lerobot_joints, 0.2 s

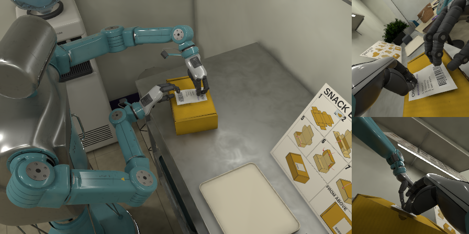R joints 63 -1 -91 99 132 85 -79, 515 145 959, 84 34 -43, 48 -10 87, 20, tips 16 29 124, 21 64 125, 4 64 126. L joints 87 36 -67 72 106 -66 -46, 614 139 938, 4 -14 -99, -27 95 -15, 0, tips 13 -43 121, 22 -49 125, 3 -49 124. Torso joints 229. Base. Camera 392 -746 1788, 9 68 -73, 97 -22 -8
{"right_j1.pos": 63.2, "right_j2.pos": -1.5, "right_j3.pos": -91.5, "right_j4.pos": 98.5, "right_j5.pos": 132.1, "right_j6.pos": 85.5, "right_j7.pos": -79.3, "right_grip.pos": 20, "right_thumb_x.pos": 15.6, "right_thumb_y.pos": 29.5, "right_thumb_z.pos": 124.5, "right_index_x.pos": 21.4, "right_index_y.pos": 64.0, "right_index_z.pos": 125.4, "right_middle_x.pos": 4.0, "right_middle_y.pos": 64.1, "right_middle_z.pos": 125.6, "left_j1.pos": 87.4, "left_j2.pos": 35.7, "left_j3.pos": -67.1, "left_j4.pos": 71.8, "left_j5.pos": 105.7, "left_j6.pos": -66.2, "left_j7.pos": -46.0, "left_grip.pos": 0, "left_thumb_x.pos": 13.0, "left_thumb_y.pos": -43.3, "left_thumb_z.pos": 120.9, "left_index_x.pos": 22.3, "left_index_y.pos": -48.9, "left_index_z.pos": 125.1, "left_middle_x.pos": 3.2, "left_middle_y.pos": -48.9, "left_middle_z.pos": 124.0, "t1.pos": 228.9, "forward.pos": 0.0, "left.pos": 0.0, "turn_left.pos": 0.0}

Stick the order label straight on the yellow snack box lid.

{"right_j1.pos": 63.8, "right_j2.pos": 0.0, "right_j3.pos": -92.3, "right_j4.pos": 104.4, "right_j5.pos": 132.4, "right_j6.pos": 89.1, "right_j7.pos": -81.9, "right_grip.pos": 20, "right_thumb_x.pos": 15.5, "right_thumb_y.pos": 29.9, "right_thumb_z.pos": 124.4, "right_index_x.pos": 21.3, "right_index_y.pos": 64.3, "right_index_z.pos": 125.8, "right_middle_x.pos": 4.0, "right_middle_y.pos": 63.7, "right_middle_z.pos": 125.8, "left_j1.pos": 87.1, "left_j2.pos": 35.6, "left_j3.pos": -67.4, "left_j4.pos": 71.5, "left_j5.pos": 105.5, "left_j6.pos": -66.4, "left_j7.pos": -46.2, "left_grip.pos": 0, "left_thumb_x.pos": 17.0, "left_thumb_y.pos": -67.3, "left_thumb_z.pos": 109.9, "left_index_x.pos": 19.3, "left_index_y.pos": -31.9, "left_index_z.pos": 116.1, "left_middle_x.pos": 4.2, "left_middle_y.pos": -41.9, "left_middle_z.pos": 121.0, "t1.pos": 227.6, "forward.pos": 0.1, "left.pos": 0.1, "turn_left.pos": 0.0}
